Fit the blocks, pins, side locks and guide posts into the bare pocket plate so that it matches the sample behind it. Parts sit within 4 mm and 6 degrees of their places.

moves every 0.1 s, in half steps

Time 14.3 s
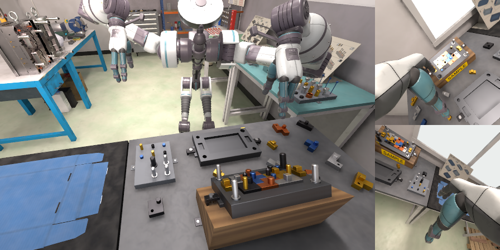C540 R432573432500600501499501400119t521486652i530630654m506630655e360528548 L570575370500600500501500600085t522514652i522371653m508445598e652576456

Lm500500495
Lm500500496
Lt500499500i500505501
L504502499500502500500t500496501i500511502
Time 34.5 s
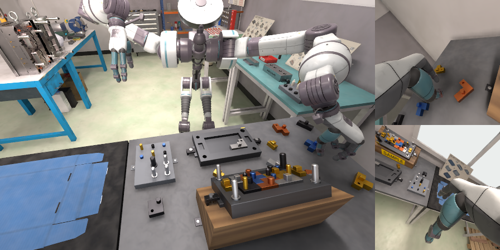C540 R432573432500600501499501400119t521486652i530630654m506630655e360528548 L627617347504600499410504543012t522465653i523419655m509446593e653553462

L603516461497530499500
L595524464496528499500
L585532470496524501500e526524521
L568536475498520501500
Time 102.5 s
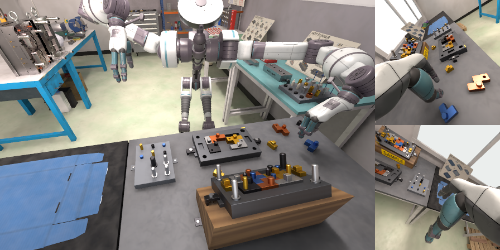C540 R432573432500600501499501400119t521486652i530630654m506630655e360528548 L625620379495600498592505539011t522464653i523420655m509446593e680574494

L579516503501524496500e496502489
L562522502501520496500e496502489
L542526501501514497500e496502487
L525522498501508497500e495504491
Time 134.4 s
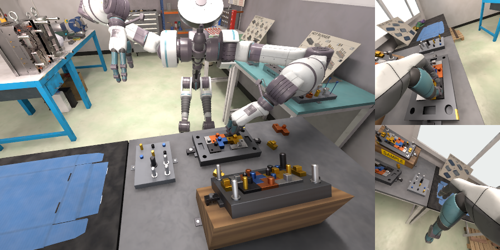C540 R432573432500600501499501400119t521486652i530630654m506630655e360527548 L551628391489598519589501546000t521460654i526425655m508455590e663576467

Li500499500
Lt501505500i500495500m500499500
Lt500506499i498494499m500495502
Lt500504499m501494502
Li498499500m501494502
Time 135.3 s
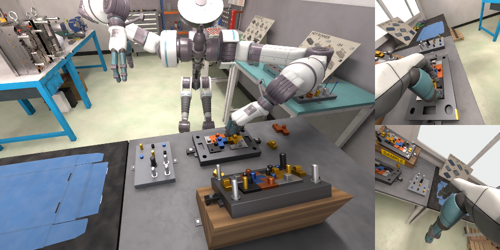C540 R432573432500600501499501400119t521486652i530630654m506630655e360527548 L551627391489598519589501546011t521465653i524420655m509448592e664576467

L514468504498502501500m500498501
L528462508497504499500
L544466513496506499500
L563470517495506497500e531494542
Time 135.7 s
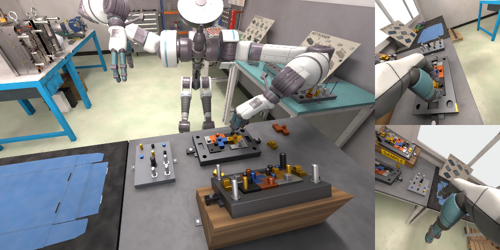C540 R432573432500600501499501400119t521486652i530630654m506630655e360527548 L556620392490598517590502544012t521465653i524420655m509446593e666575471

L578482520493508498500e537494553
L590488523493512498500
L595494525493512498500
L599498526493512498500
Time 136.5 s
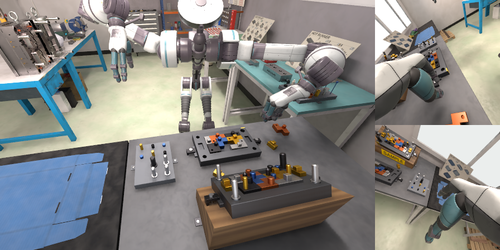C540 R432573432500600501499501400119t521486652i530630654m506630655e360528548 L593617401494600506595504530012t521465653i524420655m509446593e682579498

L592508524493512498500
L583518521493512498500
L567526518496510499500
L551532513497506499500
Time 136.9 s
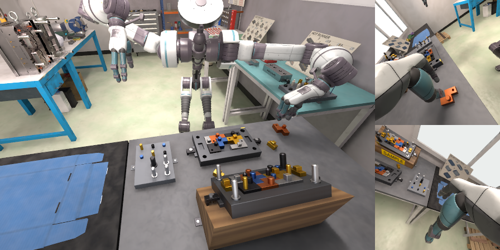C540 R432573432500600501499501400119t521486652i530630654m506630655e360528548 L613621406494600500598506521012t521465653i524420655m509446593e686582509

L534532508497504499500
L518530504
L507522502
L503512501
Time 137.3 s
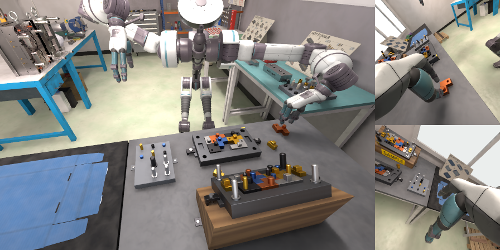C540 R432573432500600501499501400119t521486652i530630654m506630655e360528548 L618627407495600499598506519012t521465653i524420655m509446593e687583513

L500506500
L500502500
hold
hold
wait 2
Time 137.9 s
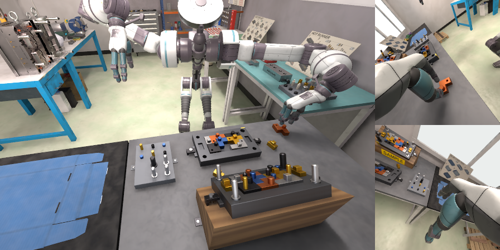C540 R432573432500600501499501400119t521486652i530630654m506630655e360528548 L618627407495600499598505519012t521465653i524420655m509446593e687583513

L500514500e502492499
L500526500e501494502
L500524500e501500502
L500520500e498508501
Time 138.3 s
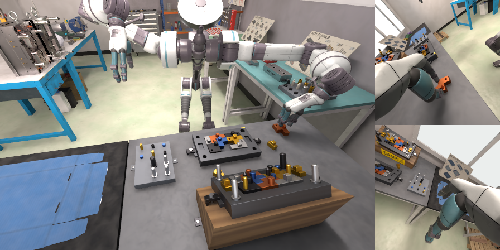C540 R432573432500600501499501400119t521486652i530630654m506630655e360528548 L618630407495600499598505519012t521465653i524420655m509446593e687583513

Re497500499 L500516500e500506500
L500512500
hold
hold
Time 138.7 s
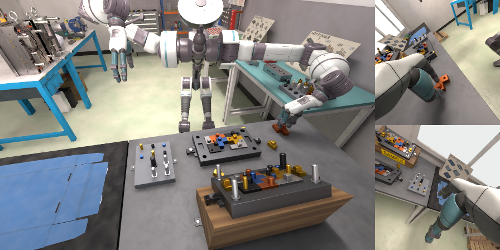C540 R432573432500600501499501400119t521486652i530630654m506630655e360528548 L618633407495600499598505519011t521465653i524420655m509446593e687583513

Li499499500
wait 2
Lt500497500i500504500
L500498500t500495500i500505500
Li501506500
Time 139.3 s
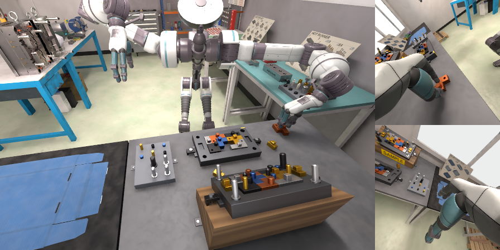C540 R432573432500600501499501400119t521486652i530630654m506630655e360528548 L618633407495600499598505519006t521461653i523423655m509446593e687583513

Lt500496500i501506500
Lt500496500i501506500
Lt500499500i500501500
Lt500493498i501509497m500500499
Lt502485495i503517494m500500496
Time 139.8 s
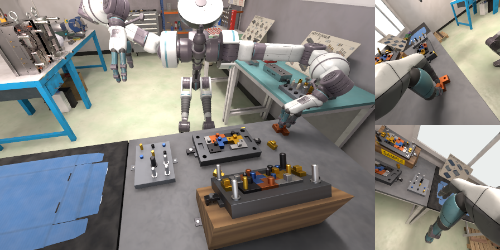C540 R432573432500600501499501400119t521486652i530630654m506630655e360528548 L618633407495600499598505519003t521459653i524426655m509446593e687583513

Lt502479492i504523491
Lm500500496
Lt503479493i504522491m500500496
Lm500500496
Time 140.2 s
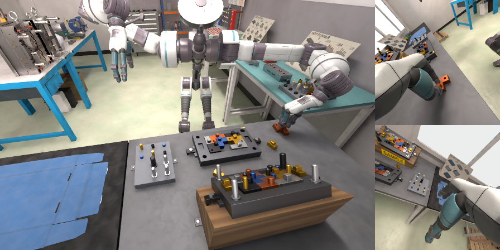C540 R432573432500600501499501400119t521486652i530630654m506630655e360528548 L618633407495600499598505519001t521459653i524428655m509446587e687583513

L500496500t503478493m500500496
L500490500
L500482500m500500496
L500474500
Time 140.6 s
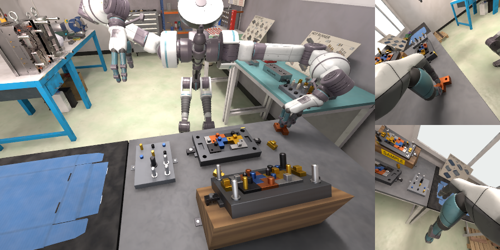C540 R432573432500600501499501400119t521486652i530630654m506630655e360528548 L618632407495600499598505519001t520458653i525428655m509446583e687583513

L500470500t505479493m500500496
L500468500
L500474500m500499498
L500484500
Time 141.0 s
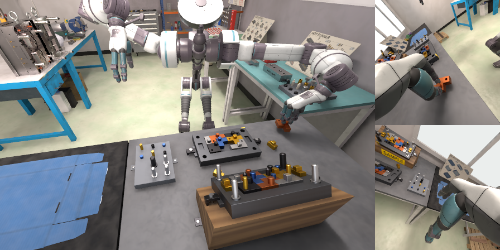C540 R432573432500600501499501400119t521486652i530630654m506630655e360528548 L618626407495600499598505519001t520458652i525428655m509445579e687582513

L498492501
hold
Lt506479493
hold
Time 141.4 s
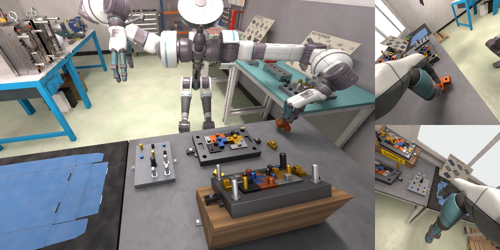C540 R432573432500600501499501400119t521486652i530630654m506630655e360528548 L618626407495600499598505519001t520458653i525428655m509445579e687582513

Lm499502503
hold
Lm499502502
Lm500502502
Lm500502502
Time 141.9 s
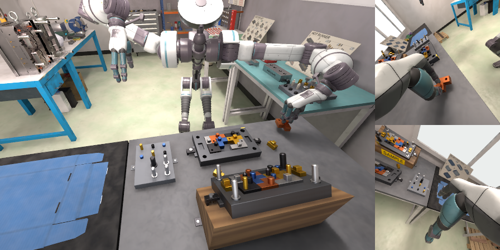C540 R432573432500600501499501400119t521486652i530630654m506630655e360528548 L618626407495600499598505519000t520458653i525428655m508448582e687582513

Lm500502502
Lm500502502
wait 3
L487480494500506500500
L473462488500512500500
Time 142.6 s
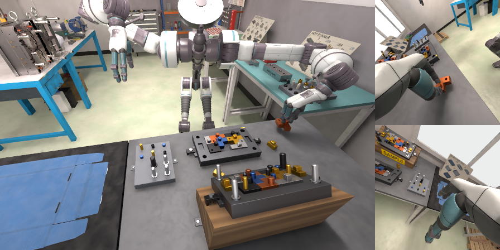C540 R432573432500600501499501400119t521486652i530630654m506630655e360528548 L618625407495600499598505519000t520458653i525428655m508450584e687582512

L457450479500520500500
L447448475500526500500e477478432
L435450469501530502500
L428456467501534502500
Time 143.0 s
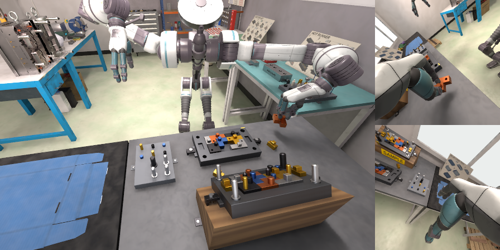C540 R432573432500600501499501400119t521486652i530630654m506630655e360528548 L607614402494600500600506500000t520458653i525428655m508450584e682578498

L425472464501536502500
L422484463500538500500
L422492463500538500500e444488407
L420496463500538500500e438486409
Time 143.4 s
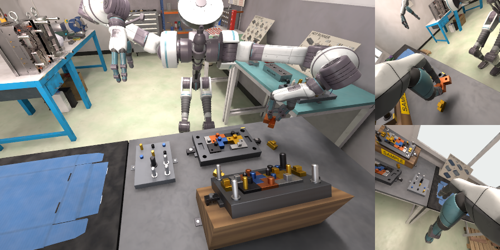C540 R432573432500600501499501400119t521486652i530630654m506630655e360528548 L591610395494600501596506473000t520458653i525428655m508450584e671576478

L420498463501536502500e432488409
L420496463501536502500e425492409
L422498463500538500500e420494413
L422498463500538500500e415496415
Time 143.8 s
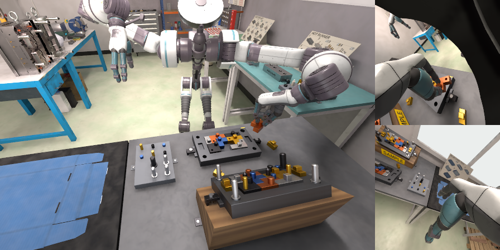C540 R432573432500600501499501400119t521486652i530630654m506630655e360528548 L574611387494600504585507448000t520458653i525428655m508450584e656575459

L420496463500538500500e410492420
L420496463500536500500e405492424
L422498463500536500500e400494428
L425502466500536500500e401498436
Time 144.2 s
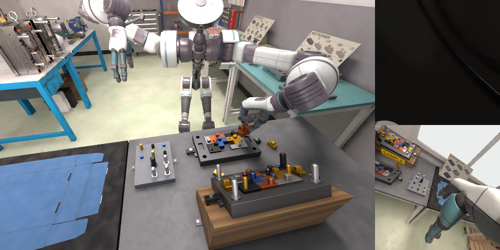C540 R432573432500600501499501400119t521486652i530630654m506630655e360528548 L558610379495600506568508427000t520458653i525428655m508450584e636574443

L430508468500534500500e403502444
L437514470500530500500e411500456
L450526477500522500500
L463530485500516500500
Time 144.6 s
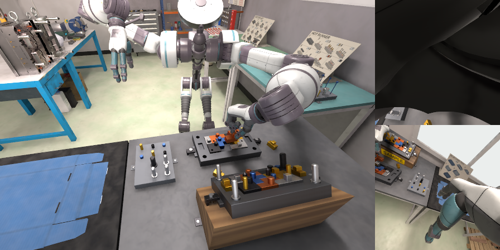C540 R432573432500600501499501400119t521486652i530630654m506630655e360528548 L544614373496600507550509414000t520458653i525428655m508450584e618574433

L480530492499510498500
L490524495497506499500
L497514499
L498506501
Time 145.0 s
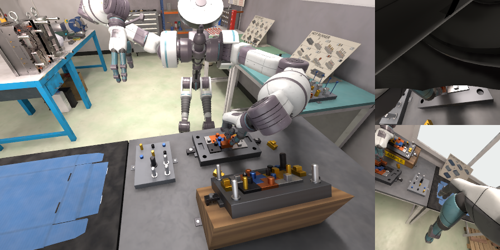C540 R432573432500600501499501400119t521486652i530630654m506630655e360528548 L541620372497600507546508411000t520458653i525428655m508450584e613577431

hold
hold
hold
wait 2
Le501484502
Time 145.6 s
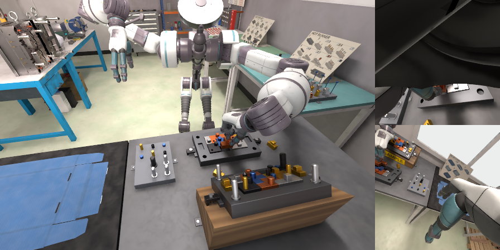C540 R432573432500600501499501400119t521486652i530630654m506630655e360528548 L541620372497600507546507411000t520458653i525428655m508450584e613578431

Le498468501
Le499458504
Le497458503
Le495456504
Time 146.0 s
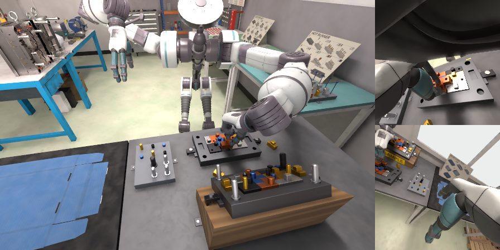C540 R432573432500600501499501400119t521486652i530630654m506630655e360528548 L541620372497600507546507411000t520458653i525428655m508450584e613570432

Le496460506
hold
hold
hold
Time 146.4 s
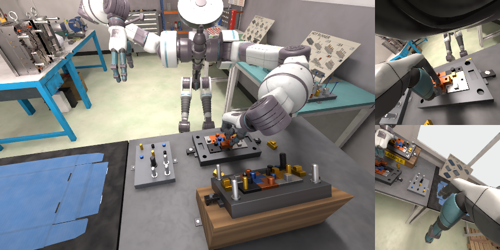C540 R432573432500600501499501400119t521486652i530630654m506630655e360528548 L541620372497600507546507411000t520458653i525428655m508450584e613565433

L500498500
hold
hold
L498502501502502499500
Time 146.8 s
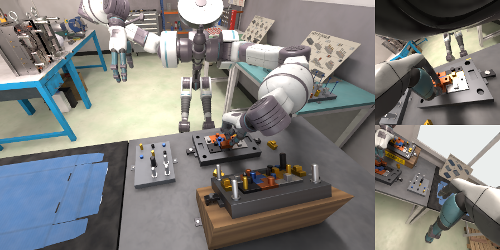C540 R432573432500600501499501400119t521486652i530630654m506630655e360528548 L541620372497600507546507411000t520458653i525428655m508450584e613565433

L500508500502504499500
L500512500
L500510500e501500502
L501510502e500498500
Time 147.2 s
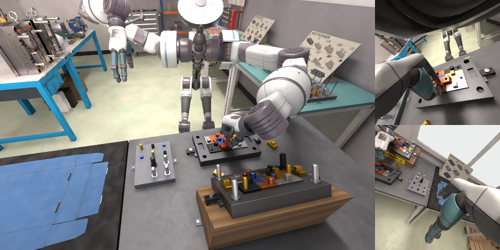C540 R432573432500600501499501400119t521486652i530630654m506630655e360528548 L541623371497600508544508411000t520458653i525428655m508450584e612567432

L501510502
L500512500
L499510498
L500510500500498500500
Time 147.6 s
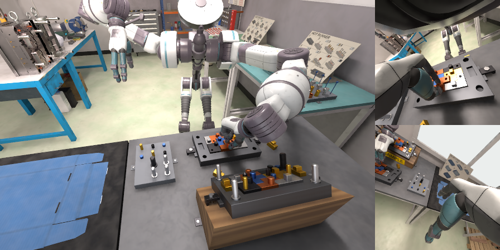C540 R432573432500600501499501400119t521486652i530630654m506630655e360528548 L541625372497600508544508411000t520458653i525428655m508450584e612568432

L500510500
L502506499500498500500
L500504500
L500502500
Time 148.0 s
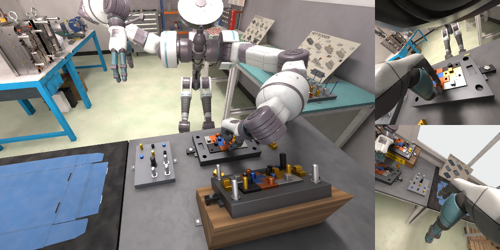C540 R432573432500600501499501400119t521486652i530630654m506630655e360528548 L541628372497600507545508411000t520458653i526428655m508450584e612569432

hold
hold
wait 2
L500500500t503487496i501513495m500501501
Lt500498499i500502499m500501500
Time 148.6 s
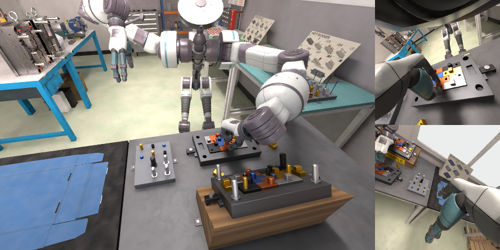C540 R432573432500600501499501400119t521486652i530630654m506630655e360528548 L541628372497600507545508411000t520458653i525427655m508451585e612569432

Lt500501500i500499500m500500499
Lm500499499
Lt501501500
Lt501501500i500500499
Lt501504500i500497500
Lt501506500i499493500m500498504
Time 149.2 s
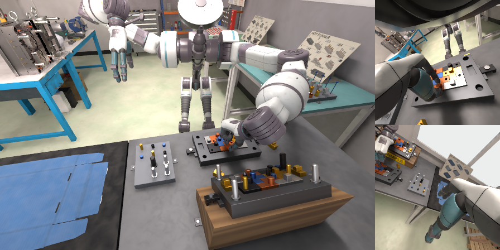C540 R432573432500600501499501400119t521486652i530630654m506630655e360528548 L541628372497600507545508411005t521462653i525424655m508450584e612569432

Lt501504500i498494500m501499504
Lt500501501i498497500
L500496500m500497505
L500488500t500499500m500497504
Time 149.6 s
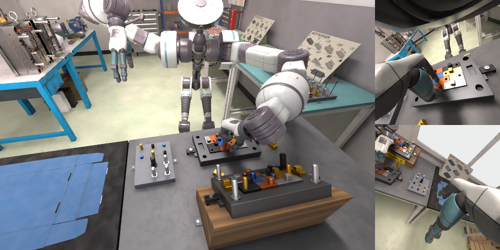C540 R432573432500600501499501400119t521486652i530630654m506630655e360528548 L541627372497600508545508411011t521465654i523419655m509448590e612569432

L501480502m500498504
L501476502m500499502e498484501
L500474500e499482504
L500476500e499482504
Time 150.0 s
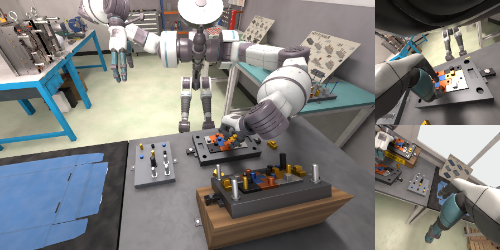C540 R432573432500600501499501400119t521486652i530630654m506630655e360528548 L541622372497600507545508411011t521464653i523419655m509446593e612566432

L500484500e501492504
L502490499
hold
L500498500
hold
